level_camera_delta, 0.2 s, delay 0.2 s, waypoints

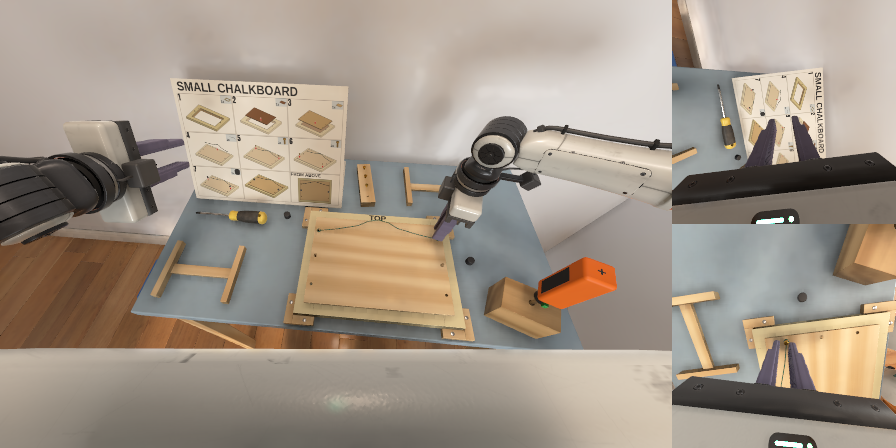R 249 511 313, 0 100 0, -35 0 -94, 17. L -295 318 362, 1 52 85, 1 -85 52, 30. Base. Head 0 57. Camera 569, 0 84 55, 100 0 0

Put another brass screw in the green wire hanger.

R449500554503515502504 L500501500500500499500 B500500500
